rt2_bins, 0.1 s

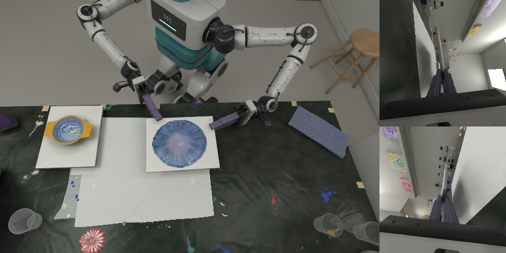R 485 272 81, 31 95 0, 0 0 -100, 11. L 369 446 82, 92 -39 0, 0 0 100, 11. Camera 717 562 809, -36 -23 -90, -66 75 7

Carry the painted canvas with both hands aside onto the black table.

0 113 134 128 128 128 136 250 113 134 128 129 128 127 255
